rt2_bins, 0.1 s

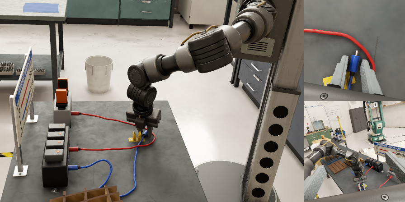R 331 81 531, 24 97 -7, 97 -24 3, 110. L 398 464 15, -4 -34 -94, -99 11 1, 24. Camera 209 1582 766, 13 -87 -48, -98 -19 8

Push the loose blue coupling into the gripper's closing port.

0 128 128 128 128 128 128 0 128 128 128 128 128 128 255
